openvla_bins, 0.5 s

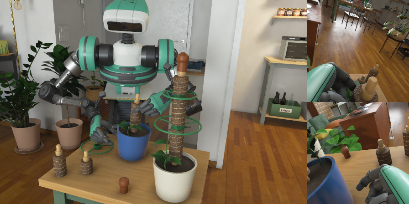R -168 158 1006, 77 63 -4, -27 28 -92, 36, tips 17 12 125, 16 83 126, 6 43 74, -10 40 66, -22 39 60. L -64 29 931, -82 43 37, 28 -26 92, 24, tips 13 -17 124, 15 -68 125, 6 -45 62, -10 -43 56, -22 -42 51. Base. Camera 516, 4 -95 -30

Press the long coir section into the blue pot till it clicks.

86 97 117 130 80 155 130 127 128 128 128 129 128 128 128 128 128 128 128 128 128 128 116 131 133 124 132 116 23 129 128 128 128 128 128 128 128 128 128 128 128 128 128 128 128 128 128
